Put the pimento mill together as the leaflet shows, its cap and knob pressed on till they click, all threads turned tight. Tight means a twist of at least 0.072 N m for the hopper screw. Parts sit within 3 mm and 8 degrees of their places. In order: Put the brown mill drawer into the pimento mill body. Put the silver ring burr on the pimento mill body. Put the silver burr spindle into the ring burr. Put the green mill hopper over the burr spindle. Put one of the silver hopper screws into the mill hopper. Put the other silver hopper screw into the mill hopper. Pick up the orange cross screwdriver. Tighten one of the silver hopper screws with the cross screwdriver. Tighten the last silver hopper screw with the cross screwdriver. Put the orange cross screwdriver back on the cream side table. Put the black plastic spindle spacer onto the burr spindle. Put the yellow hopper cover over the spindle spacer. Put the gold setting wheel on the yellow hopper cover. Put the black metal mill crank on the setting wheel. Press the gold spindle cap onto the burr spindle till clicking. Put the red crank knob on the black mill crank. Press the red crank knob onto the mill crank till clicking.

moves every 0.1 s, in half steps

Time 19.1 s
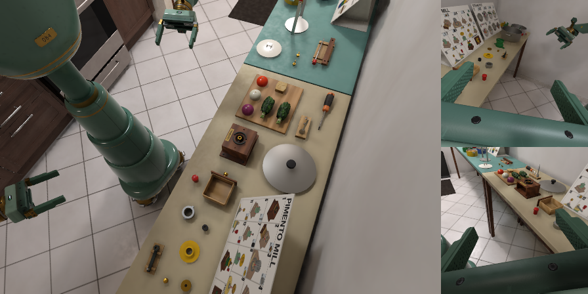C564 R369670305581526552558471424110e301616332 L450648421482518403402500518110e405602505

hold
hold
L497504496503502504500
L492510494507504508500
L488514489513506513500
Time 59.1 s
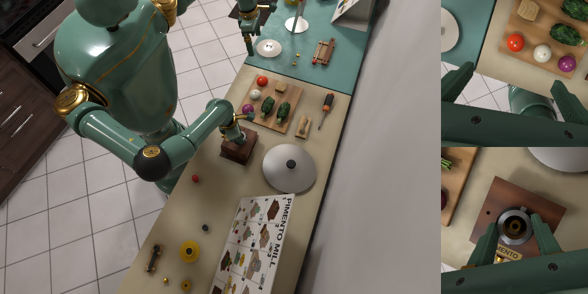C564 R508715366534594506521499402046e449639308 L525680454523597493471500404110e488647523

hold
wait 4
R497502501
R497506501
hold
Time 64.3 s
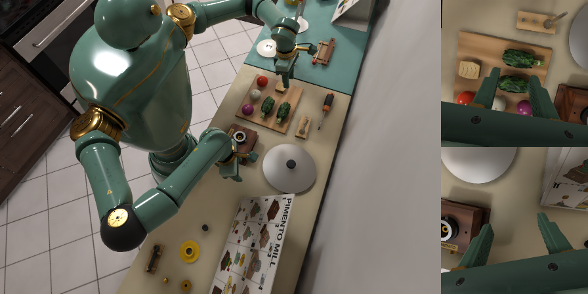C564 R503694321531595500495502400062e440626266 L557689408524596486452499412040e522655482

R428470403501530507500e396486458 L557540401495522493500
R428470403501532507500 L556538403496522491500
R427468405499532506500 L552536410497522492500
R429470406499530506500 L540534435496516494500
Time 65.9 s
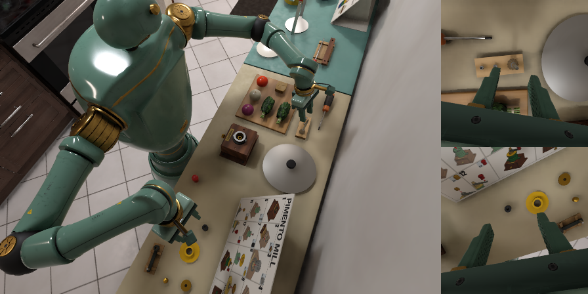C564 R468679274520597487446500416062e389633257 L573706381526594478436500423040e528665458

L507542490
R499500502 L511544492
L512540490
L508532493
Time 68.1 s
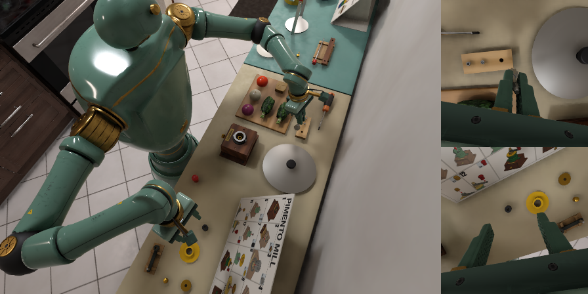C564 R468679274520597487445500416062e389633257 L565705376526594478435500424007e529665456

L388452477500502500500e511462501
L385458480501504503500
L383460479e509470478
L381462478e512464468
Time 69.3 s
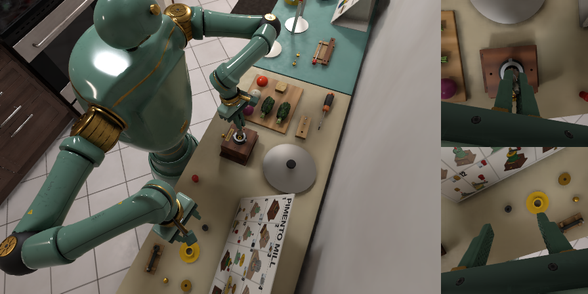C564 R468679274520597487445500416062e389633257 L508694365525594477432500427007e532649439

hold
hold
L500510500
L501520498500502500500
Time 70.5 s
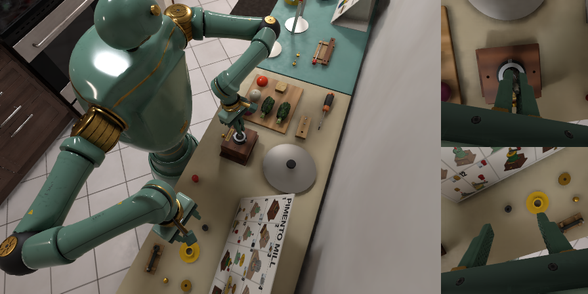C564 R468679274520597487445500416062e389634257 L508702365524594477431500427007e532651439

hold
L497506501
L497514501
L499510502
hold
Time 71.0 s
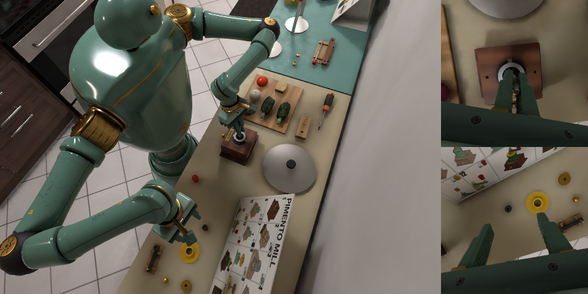C564 R468679274520597487445500416062e389634257 L507704365525594477431500427007e532653439

hold
L500502500500500500529
hold
hold
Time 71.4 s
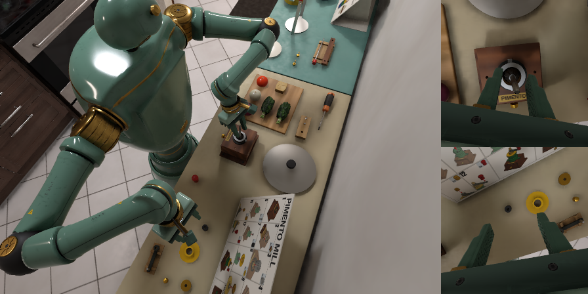C564 R468679274520597487445500416062e389634257 L508704365524594477431500427036e532653439

hold
L496490503
L493474505
L490458511
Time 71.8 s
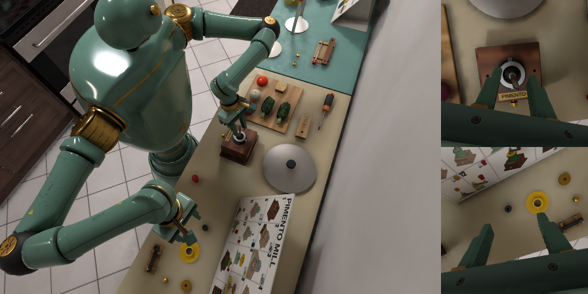C564 R468679274520597487445500416062e389634257 L507702365525594476431500427036e532651439

L487448513
L487448513
L488458510
L492472507
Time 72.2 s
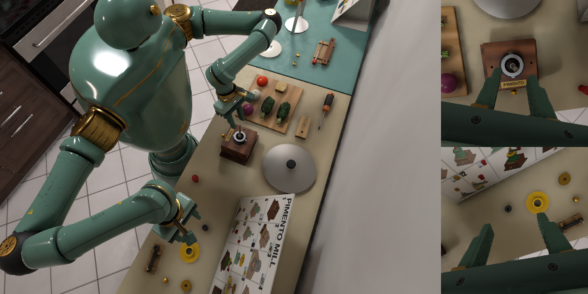C564 R468679274520597487445500416062e389634257 L504691368525594476431500427036e533645440

hold
hold
hold
R488510478500508500538 L511486519502496501500
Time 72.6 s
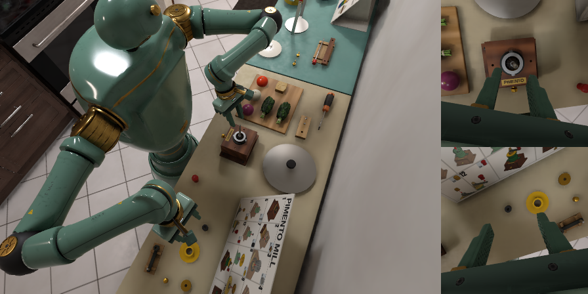C564 R468679274520597487445500416062e389634257 L504690368525594477431500427036e533644440

R475522456497520501500 L522474540502492501500
R462534434497530501500 L538472566501486503500
R453544416497538501500 L549474590502482505500
R449550407496542500500 L557478600504480506500
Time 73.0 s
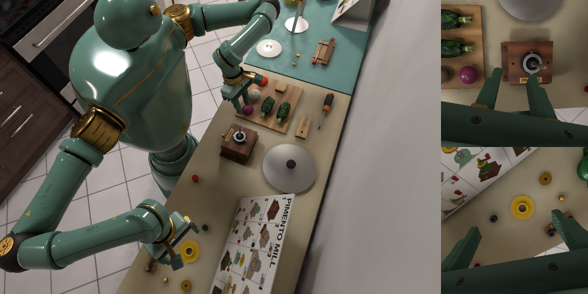C564 R461687260517597482430499429100e380641259 L512684381524595480438499421036e532641456

R448550404496544500500 L558484603504478504500
R446550403494544499500 L559486604504478504500
R447550401492542498500 L558486606504478504500
R447550401492542498500 L558488606504478502500
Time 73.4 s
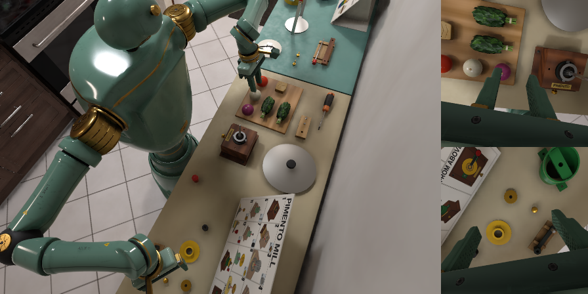C564 R449698239511596475411498455100e372647262 L525681404523596485452499412036e522640482

R448550404493544496500 L559490604504478502500
R450550405491542495500 L559492604505478503500
R451546410491538495500 L556492598505480503500
R466542434493528496500 L543494578504484502500
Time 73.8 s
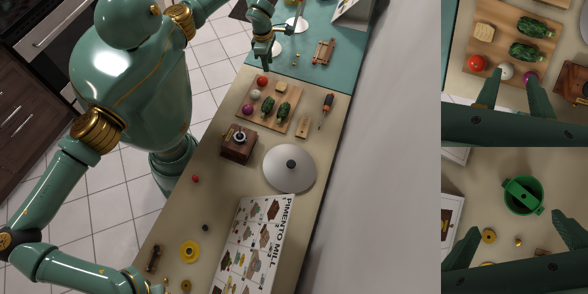C564 R439709219505595468401500484100e369649263 L537679425523597491466500406036e509641500

R482534460495514497500 L529496553502488501500
R494520481 L517498529
R499506493498502499500
hold
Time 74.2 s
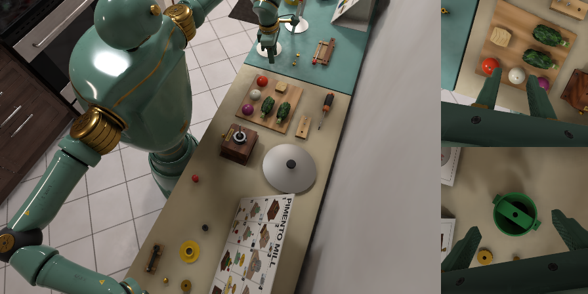C564 R436714214503594466400500491100e370648263 L541679433523597493471500404036e505641503

R500498500
hold
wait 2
R502500501
hold
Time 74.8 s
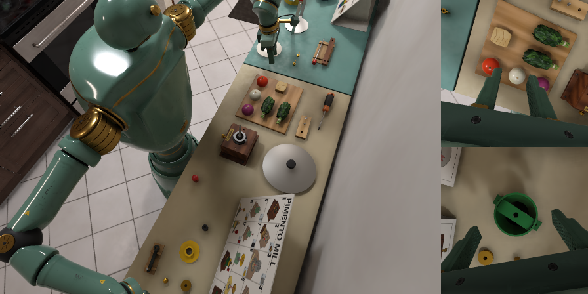C564 R437714214504594466400501491100e370648263 L541679433523597493471500404036e505641503

hold
hold
R497516496499500502500
R496534494
R496542489
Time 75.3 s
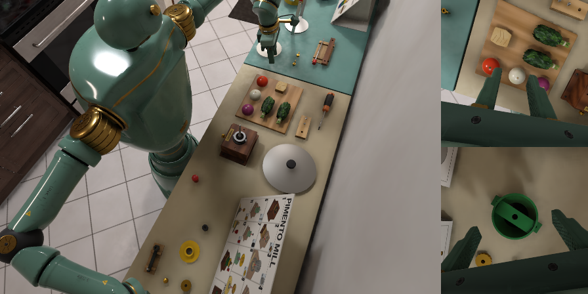C564 R436717213503594466400500491100e371648262 L541679433523597493471500404036e505641503

R500540487
R499532488
R502522492
R500510496
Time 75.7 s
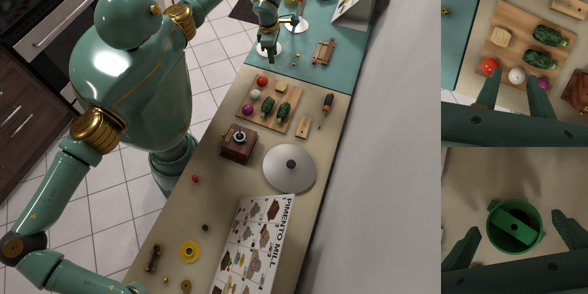C564 R436725210503594466400500491100e375647261 L541679433523597493471500404036e505641503

hold
hold
hold
R500500500500500500460
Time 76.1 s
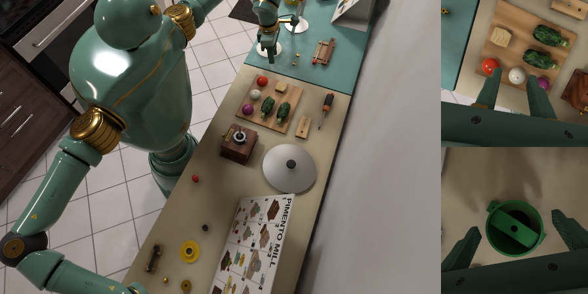C564 R436725210503594466400500491100e375647261 L541679433523597493471500404036e505641503

R500500500500500500460
R499500502500500500460
R499498502500500500490
R501488503500500500490
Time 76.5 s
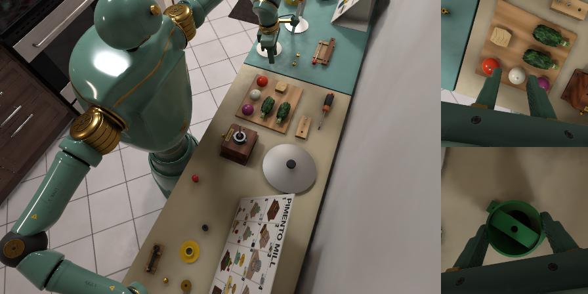C564 R436725210503594466400500491071e375647261 L541679433523597493471500404036e505641503

R504470506500498500490
R511448523502492501500
R520430548503484504500
R534426574504476504500
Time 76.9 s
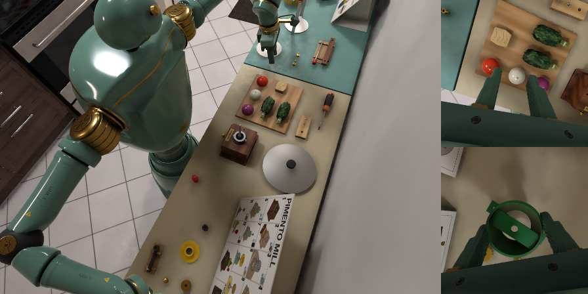C564 R440713217504594467402498483071e372647262 L541679433523597493471500404036e505641503

R543432591507470504500
R549440603509466505500
R550446609509464505500
R551452611507464504500
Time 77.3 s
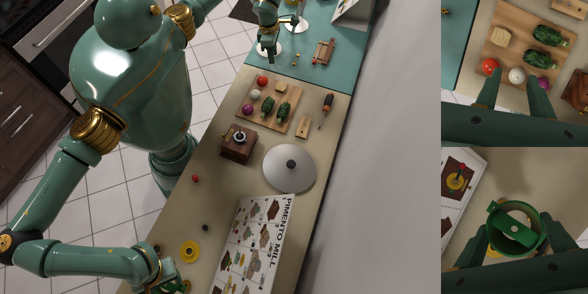C564 R450701240509596474409497459071e372646262 L541679433523597493471500404036e505641503

R552456614507462504500
R551458616507460504500
R551460616506462501500
R553462617506462501500
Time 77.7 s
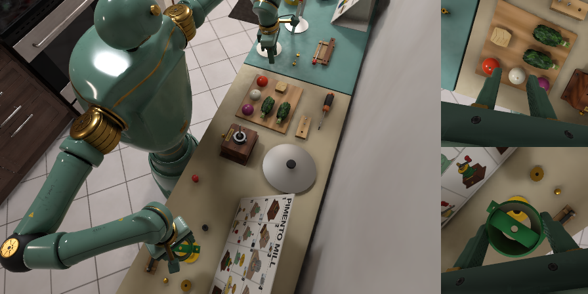C564 R461692264514597480424497435071e382642258 L541679433523597493471500404036e505641503

R555464617506460501500
R555468617504460500500e584460489 Le500502500
R553468617505460498500e589456496
R552468618504460497500
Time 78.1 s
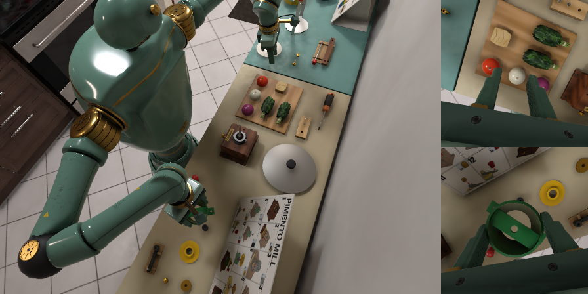C564 R473685289518598488447499416071e400634256 L541679433523597493471500404036e505641503

R552470618504460497500
R554472619504460497500
R554474619504460496500
R553476621503460495500
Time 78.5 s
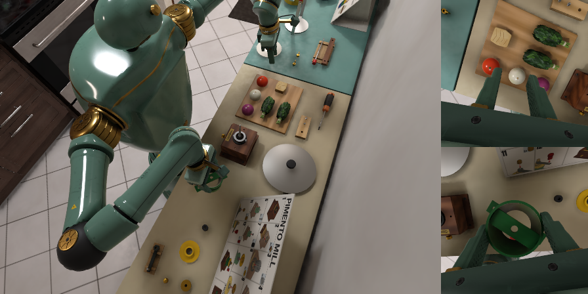C564 R484680314523597495473501404071e423627259 L541679433523597493471500404036e505641503

R553478621503458495500
R555480622503458495500e605476558
R555482622502460492500e601480567
R553484621500460491500e594484572
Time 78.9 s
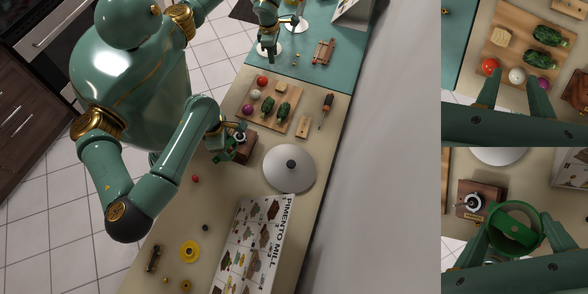C564 R496676340527596502503502400071e446622271 L541679433523597493471500404036e505641503

R553488621500460491500e585490575
R551500616500462491500e578498580
R549514608501464489500e568510575
R535532581502472492500e547522553
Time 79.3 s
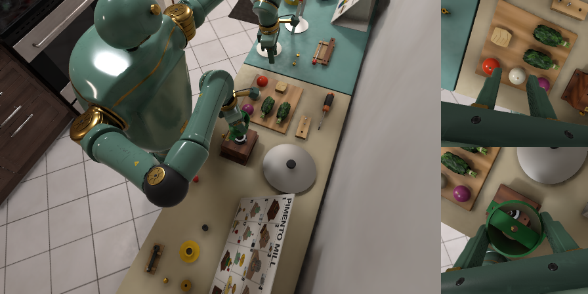C564 R507677363531595510530500405071e464621288 L541679433523597493471500404036e505641503

R517552542502486496500
R504560513
R498558504501498498500
R497542501
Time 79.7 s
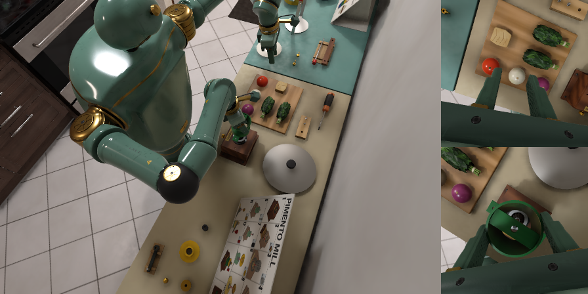C564 R508690366532594511534500406071e468629292 L541679433523597493471500404036e505641503

R499518502
hold
hold
R498498499
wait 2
R498498499
hold
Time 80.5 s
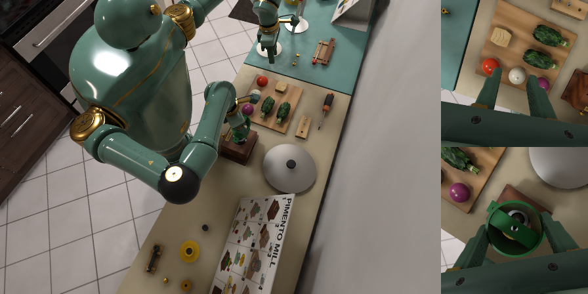C564 R508691366532594511534500406071e469630292 L541679433523597493471500404036e505641503

hold
hold
R497504501
R495508502499500497500
R496510503
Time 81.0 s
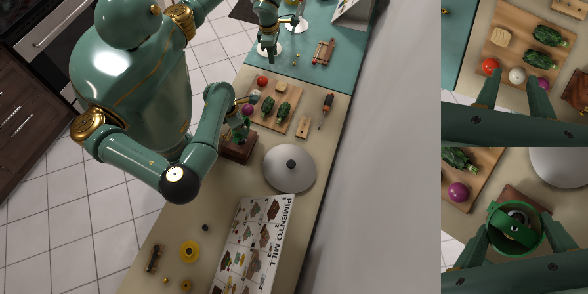C564 R508693366533594511534499406071e469631292 L541679433523597493471500404036e505641503

R497510501
R498512499
R498516499
R497516501
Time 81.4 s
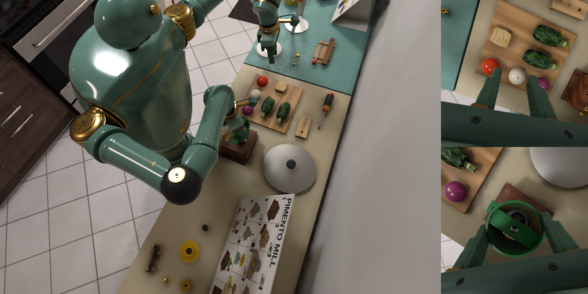C564 R507696366533594511534499406071e469633292 L541679433523597493471500404036e505641503

R499514502
R500508500
R498502499
hold
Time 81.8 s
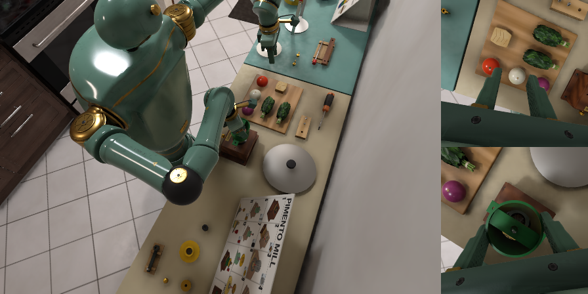C564 R508698367533594511534499406071e469634292 L541679433523597493471500404036e505641503

hold
R500514500
R500532500
R497540501
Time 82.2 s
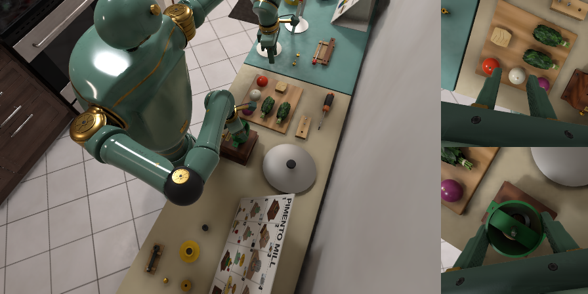C564 R508702367533594511534499406071e470636292 L541679433523597493471500404036e505641503

R497540501
R498530499
R498516499
R498506499
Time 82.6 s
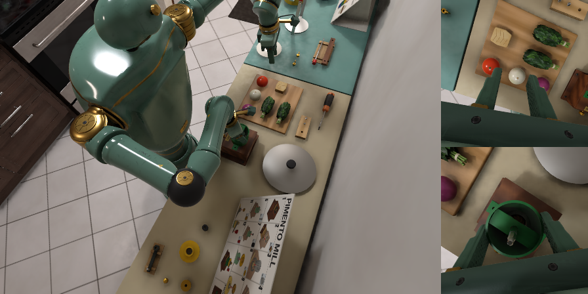C564 R507708367533594511534499406071e470641292 L541679433523597493471500404036e505641503

hold
hold
R500502500499500502519
hold
hold
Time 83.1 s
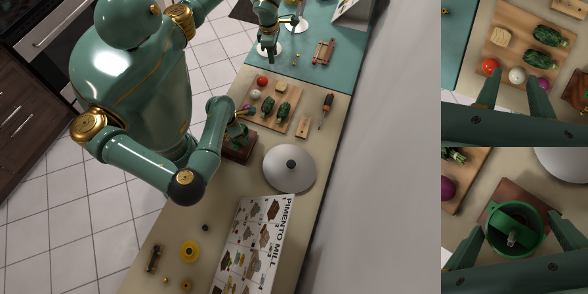C564 R508709367532594511534499406090e471641293 L541679433523597493471500404036e505641503

hold
R496490500
R490476497
R485460495
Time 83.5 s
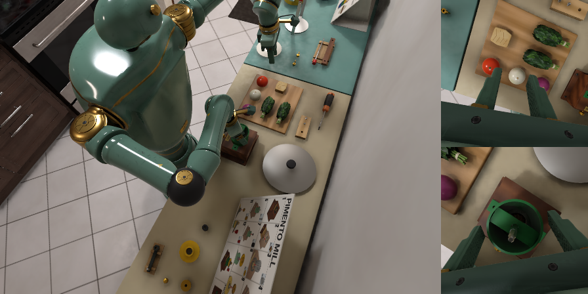C564 R507706366532594511534499406090e470639292 L541679433523597493471500404036e505641503

R480448495
R482446495
R485458495
R490474497500500500500
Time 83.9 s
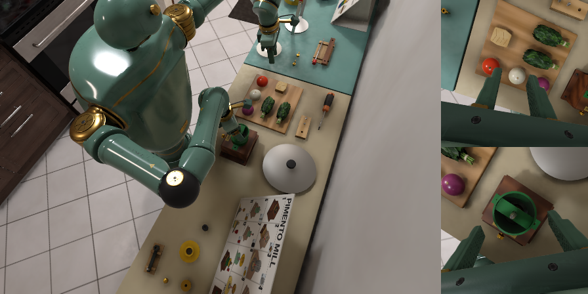C564 R503696365532594511534499406090e468633290 L541679433523597493471500404036e505641503

R496488500
hold
hold
R489494472501508503500 L510510489505518498487
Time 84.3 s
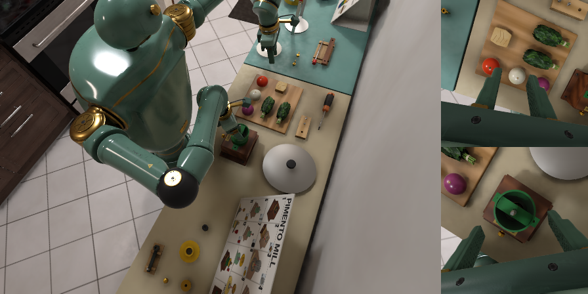C564 R503695365533594511534499406090e468632290 L541679433523597493471500404036e505641503

R478490442501518503500 L520522479512538499500
R466486409502526505500 L531532464518560500500e537500467
R458482389501530507500 L540540457521574499500e542496456
R453480380501534507500 L543544455521582497500
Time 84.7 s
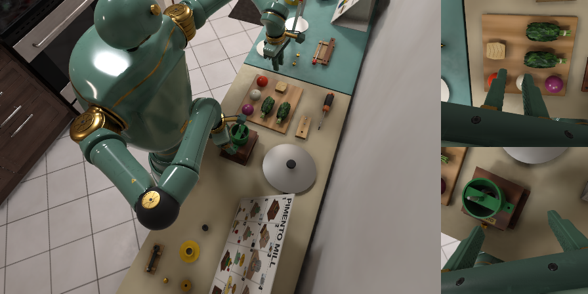C564 R496692347531595506517501401090e455630276 L548686426521598496435511425023e512642496

R452480382501536507500 L543546455521584497500
R451480379501536507500 L545548456521584499500
R454478378499534506500 L546546454520584501500
R452480377499536506500 L546546454521584502500
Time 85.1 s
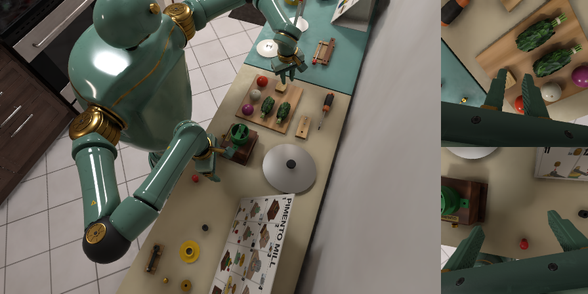C564 R486687321528596500491503400090e431629261 L558696416520598499404519480023e521643484

R451480379497536505500 L545546456520584501500
R451480379497536505500 L543546455519584503500
R453478380498536504500 L543544455519584503500
R453478380498536504500 L546544454519584503500
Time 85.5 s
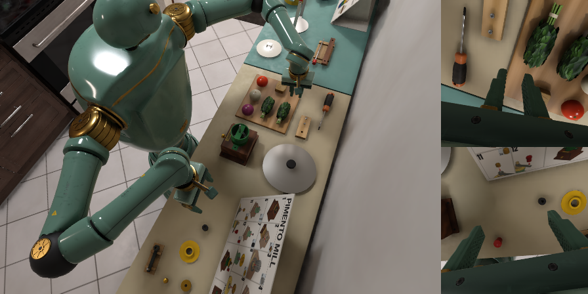C564 R476683295524597493465502406090e404632256 L568706406518598503411515543023e528644470

R455480385498534504500 L546546454518584505500
R464484408496528503500 L545544456518584505500
R475488434497520501500 L541544458515578505500
R488494467 L532542472512556504500
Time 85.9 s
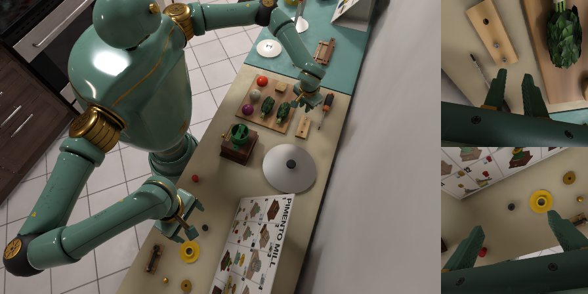C564 R468679275521597488447501415090e389636257 L577716396516598506453503588023e532646454

R496498489 L519536485506530501500
L509520496502512501500
L503506499500504500500
hold
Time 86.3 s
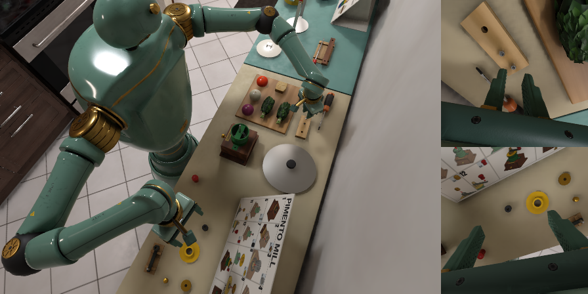C564 R468679274521597487446500416090e389636257 L580721394516598507466499594023e532649449

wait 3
R499498502
L499498502
hold
R500498500
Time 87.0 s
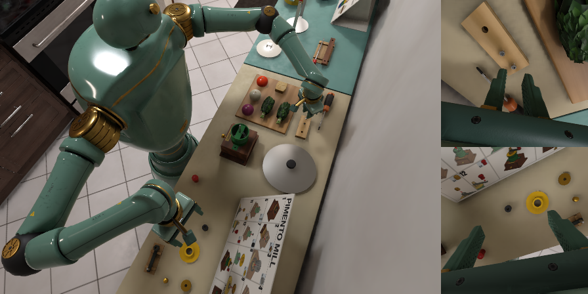C564 R468679274521597487446500416090e389636257 L580721394516598507466499594023e532649449

hold
hold
L502522501498500499500
L504544500
L506546501
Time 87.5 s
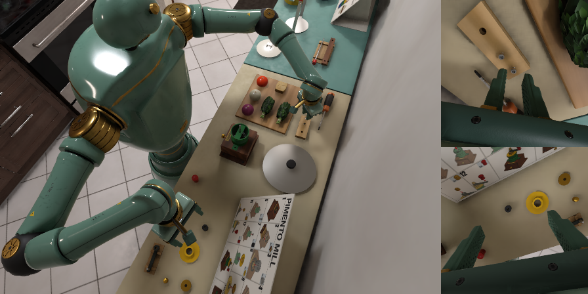C564 R468679274521597487446500416090e389636257 L581726394517598506466500594023e532651448

L506532501
L502516501
L499504502
hold
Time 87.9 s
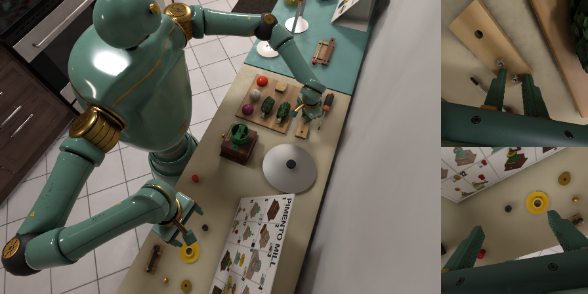C564 R468679274521597487446500416090e389636257 L581730395517598506466500594023e532654447

hold
L500498500499500502496
hold
L500500500500500500496
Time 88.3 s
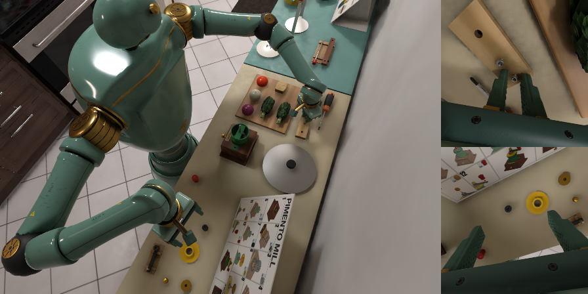C564 R468679274521597487446500416090e389636257 L581730395516599506466500594019e532654447

hold
L499500502500500500496
hold
L498498499500500500497
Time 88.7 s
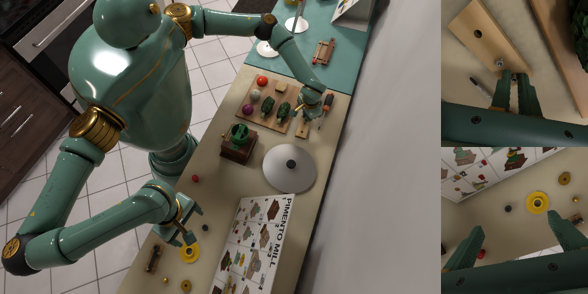C564 R468679274521597487446500416090e389636257 L581731395516599506466500594012e532654447

hold
L500498500500500500497
hold
L500496500
